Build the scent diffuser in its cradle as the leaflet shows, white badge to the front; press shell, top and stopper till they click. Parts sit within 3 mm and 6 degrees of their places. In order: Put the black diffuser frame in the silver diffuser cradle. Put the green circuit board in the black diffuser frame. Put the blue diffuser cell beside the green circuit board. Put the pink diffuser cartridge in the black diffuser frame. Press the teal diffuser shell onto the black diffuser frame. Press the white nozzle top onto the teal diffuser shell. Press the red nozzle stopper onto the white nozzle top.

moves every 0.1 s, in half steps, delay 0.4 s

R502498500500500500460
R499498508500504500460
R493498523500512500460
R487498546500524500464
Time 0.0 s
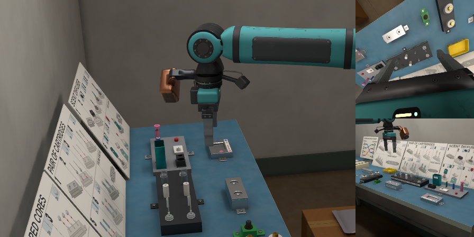C521 R508644586500600500486500401110

R481498566500534500500
R476500582500540500500
R473502594500544500500
R469504600500546500500
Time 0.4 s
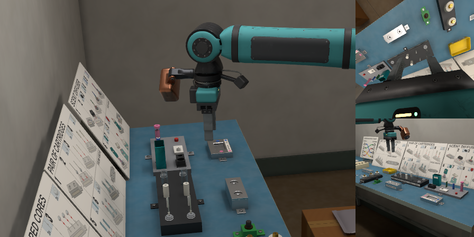C521 R507643589500600500480500402040

R468504603500546500500
R468506604502544499500
R468508603503544501500
R468512602503546501500
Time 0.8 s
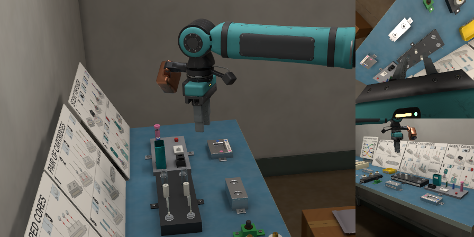C521 R503644602500600499460499408040

R470514600501546502500
R469518601500546500500
R470520600500544500500
R470526598501544498500
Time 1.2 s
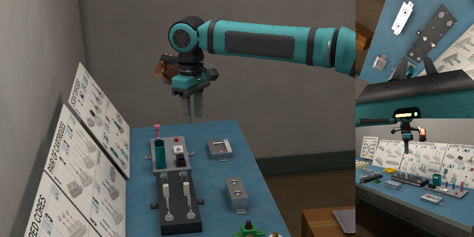C521 R496646622500600500434500425040

R471532596503544500500
R471540594502546501500
R471548590502546501500
R473558583500546500500
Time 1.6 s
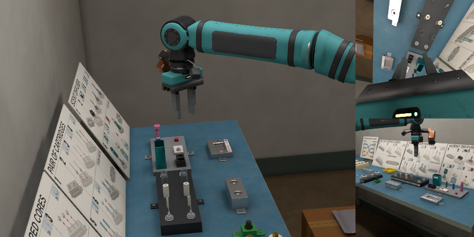C521 R491649637500600499419499442040

R478570571500546500500
R484574554500540500500
R491572535502532500500
R495558517502522500500
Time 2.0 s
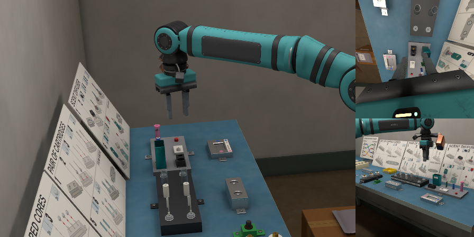C521 R486656653500600500406500466040

R499544506
R502530500
R502516498
R502508498
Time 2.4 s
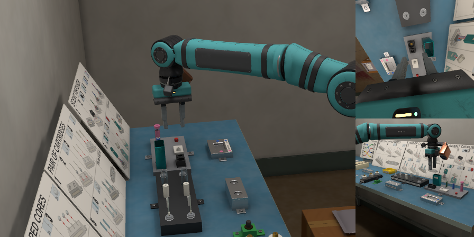C521 R483669663500600500401500488040

hold
hold
hold
hold
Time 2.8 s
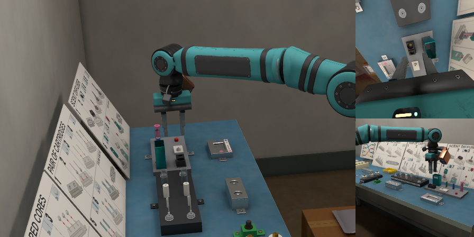C521 R483674663500600500400500491040

hold
hold
R502494496
hold
R502494496
R502494496
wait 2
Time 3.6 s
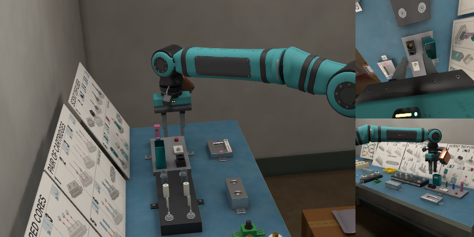C521 R483675663500600500400500491040

hold
R504512498
R508528499
R512552501500502500500
R514566501
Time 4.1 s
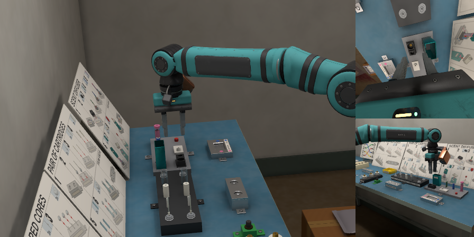C521 R483674663500600500400500491040

R516574503
R516572501
R514560501
R510546499500502500500
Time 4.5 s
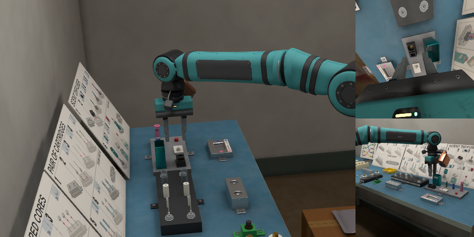C521 R484680663500600500400500492040

R504532498
R502520498
hold
R502502498
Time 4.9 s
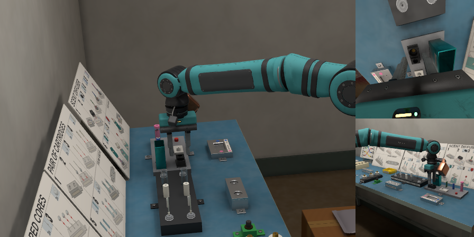C521 R487692664500600500400500492040

hold
hold
hold
R502496498500500500482
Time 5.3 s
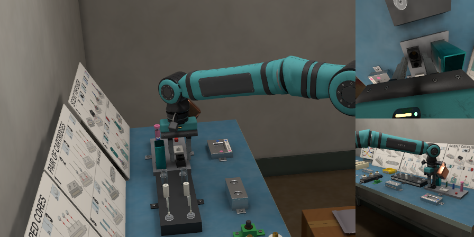C521 R487696664500600500400500493040

hold
hold
hold
R500494498
R502488498
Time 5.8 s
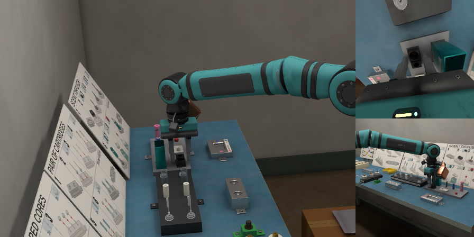C521 R487696664500600500400500493028

R504478500
R517468509
R534460523
R557458540
R574458556
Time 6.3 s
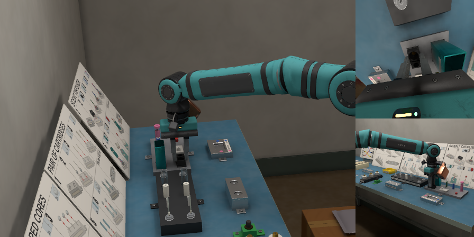C521 R487695664500600500400500493025

R587466565
R591474567
R593484569
R591492567
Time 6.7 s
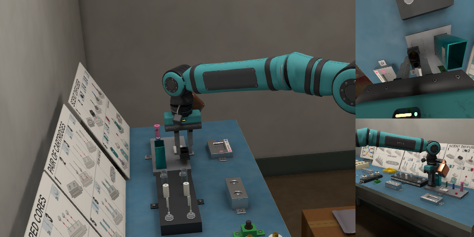C521 R491690667500600500400500493025

R580508558
R563520547
R542528529
R525526516
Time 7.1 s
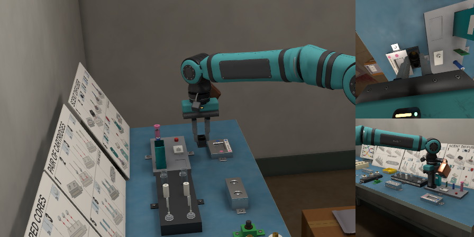C521 R506686679500600499400500493025

R514520505
R506512500
hold
R500500498
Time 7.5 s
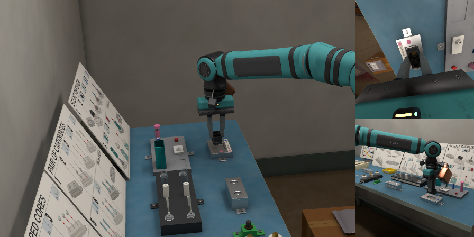C521 R517689688500600499400500493025

hold
hold
hold
hold
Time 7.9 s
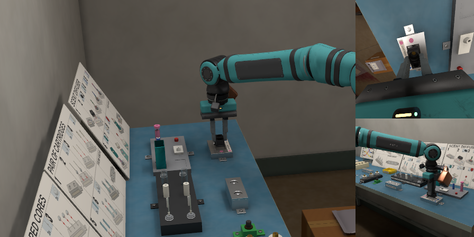C521 R519692689500600500400500493025

R502500498502498500500
R502504500
R502506498
R502508498
R502508498
R500510498
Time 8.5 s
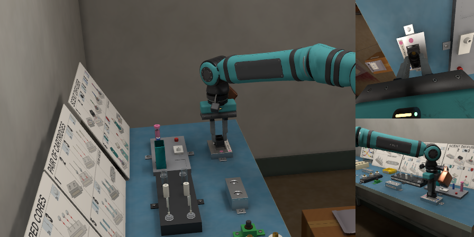C521 R519692689500600500400500492025

R500510498
R500508498
R502504498
hold
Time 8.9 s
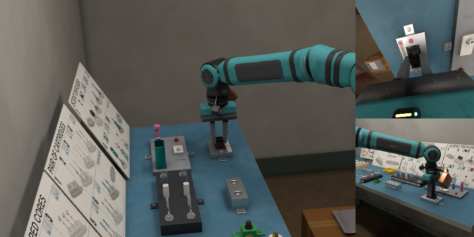C521 R519694689500600500400500492025

hold
hold
R502496498502500502511
hold
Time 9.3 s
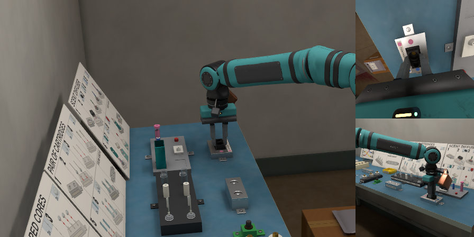C521 R519696689500600500400500492025

hold
R500498498500500500500
R500494498
R500478498
R496458498
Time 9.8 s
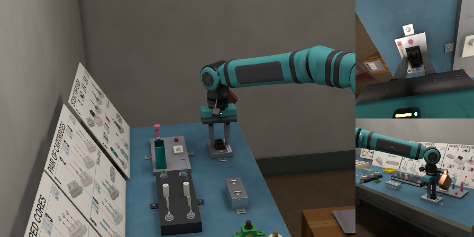C521 R519696689499600501400500492036

R472444494
R441444490498500498500
R407452485
R387462482
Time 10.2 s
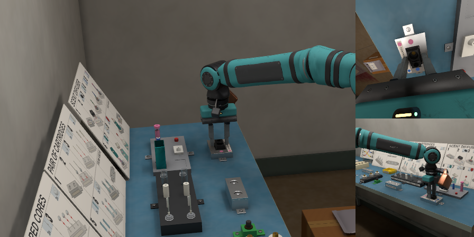C521 R519695689500600501400500492036

R377470478
R375474478
R371480478500500502500
R373484480
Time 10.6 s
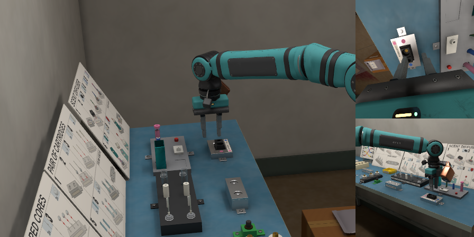C521 R511687688500600500400500492036

R387492481
R407500483
R437508487
R463514491
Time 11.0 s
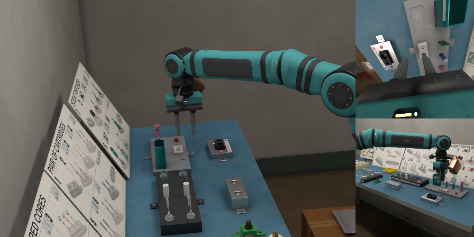C521 R489683684501600500400501492036

R484516495
R496510498
R500504498
hold
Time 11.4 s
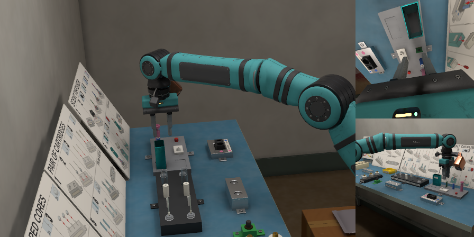C521 R471683682500600500400500492036

hold
hold
R502510498500500500497
R502524500
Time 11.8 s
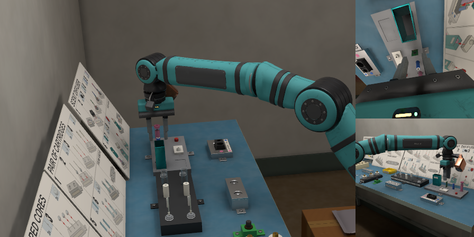C521 R470685681500600500400500492036

R502534500
R502534500
R502526498
R502516498502502500500
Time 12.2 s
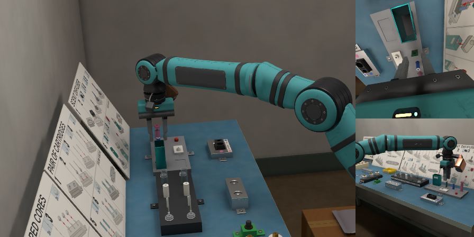C521 R470686681500600500400500492033

R502508498
hold
hold
hold
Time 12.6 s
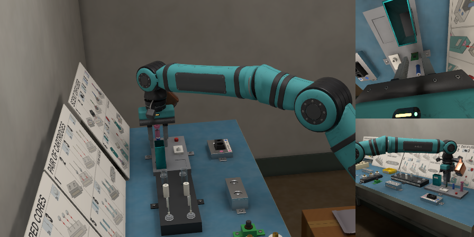C521 R470692682500600500400500492033

R502496498500500500483
hold
hold
hold
R500494498
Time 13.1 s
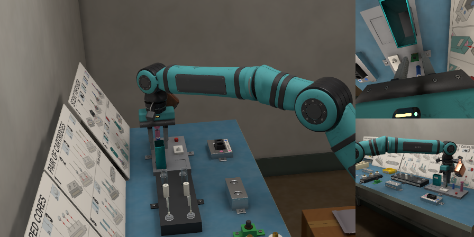C521 R470693682500600500400500493033

R500486498
R502474498
R504454498
R512438499
R544436505
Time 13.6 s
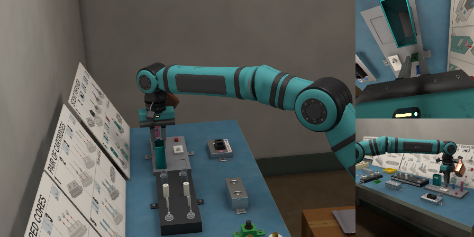C521 R470693682500600500400500493019

R577442511
R607456515
R617468516
R623480518
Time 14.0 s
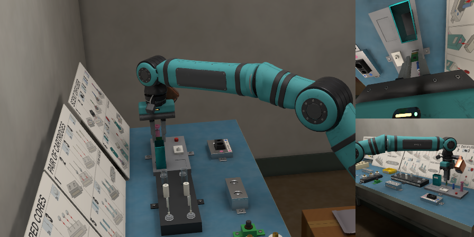C521 R471686682500600500400500493019

R623488518500498500500
R625496519
R621500517
R609506516
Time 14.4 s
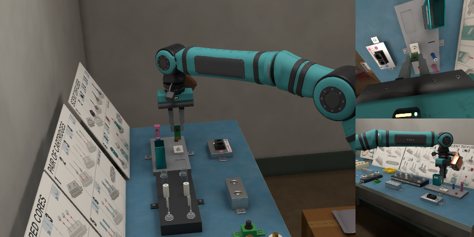C521 R490679685500600500400500493019

R591510513
R562518507
R538520503
R516518501
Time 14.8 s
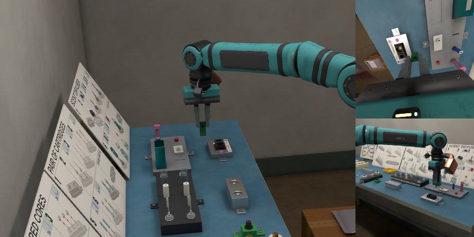C521 R508679688500600500400500492019

R506512498
R502504498
hold
hold
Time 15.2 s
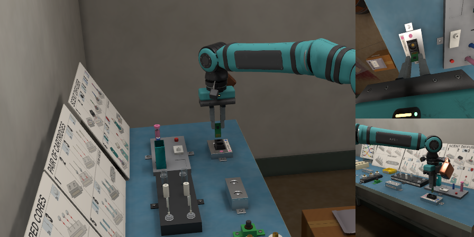C521 R519683690500600500400500492019

R502498498
R502500498
R502504500500498500500
R502506500
R502510498
R502510498
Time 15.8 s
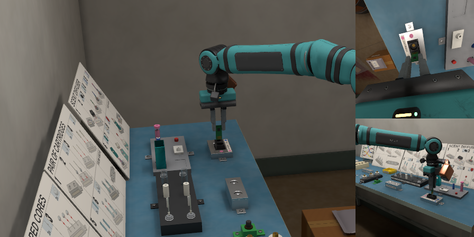C521 R519684690500600500400500492019

R502510498
R500510498
R500510498
R502508498
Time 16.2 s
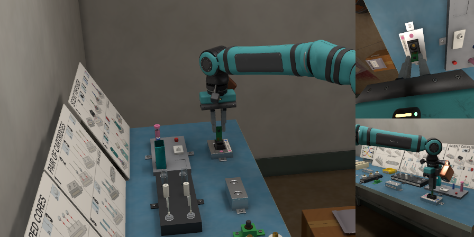C521 R519685690500600500400500491019

R502508498
R502508498
R502508498
R500506498
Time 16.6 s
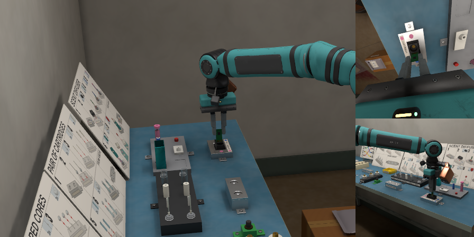C521 R519687690500600500400500491019

hold
hold
R502498498500500500511
hold
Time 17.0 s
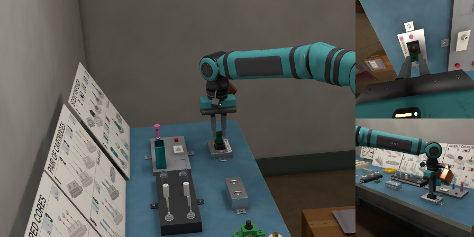C521 R519689690500600500400500491019

hold
hold
R502494498
R500478498
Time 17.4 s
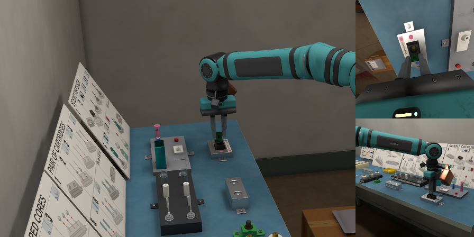C521 R519690690500600500400500491030

R498458498
R486434499
R468422501
R437428505
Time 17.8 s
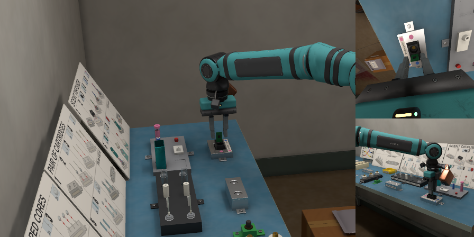C521 R519690690500600500400500491030

R411440506
R393460509
R385476508
R381494508
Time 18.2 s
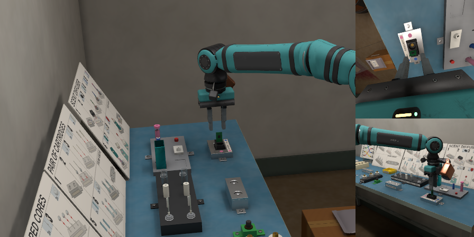C521 R517681690500600500400500491030

R381506508500502502500
R381520508
R387530508
R403540506
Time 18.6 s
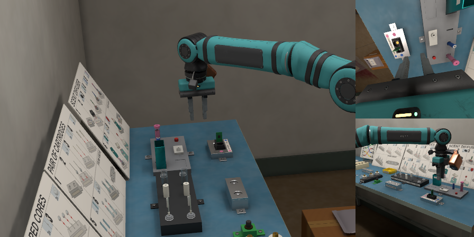C521 R500673692500600500400500491030

R425544504
R454540502
R474532500
R488522499
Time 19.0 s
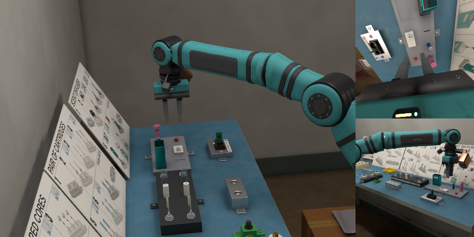C521 R478677694500600500400500492030

R496514498
hold
hold
R502496498
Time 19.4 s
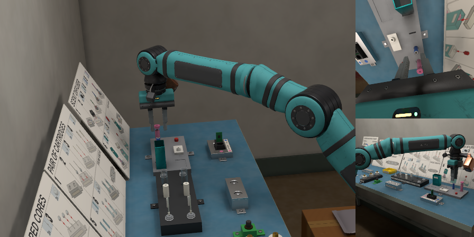C521 R470684695500600500400500492030

hold
hold
R502510498500500500497
R502524498
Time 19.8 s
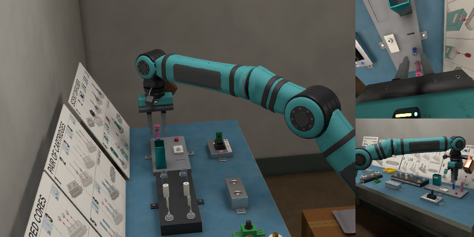C521 R469685695500600500400500492030

R500534500
R500534498
R502526498
R502516498502502500500
R502506498
hold
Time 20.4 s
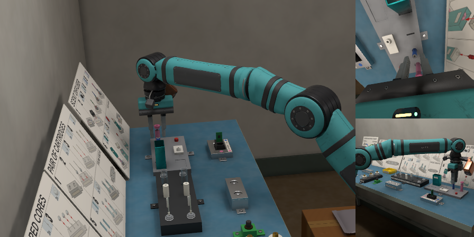C521 R469689695500600500400500492027

R502498498500500500500
R502498498
hold
hold
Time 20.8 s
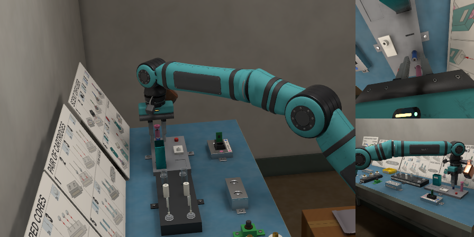C521 R469693695500600500400500493027

R502496498500500500482
hold
hold
hold
R500490498
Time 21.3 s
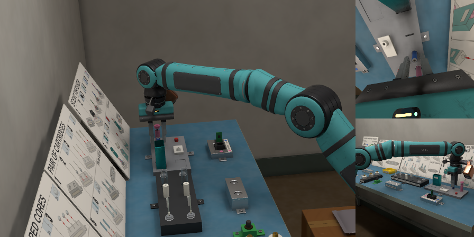C521 R469693695500600500400500493027

R502480498
R502464498
R502444496
R518430497
R548424495
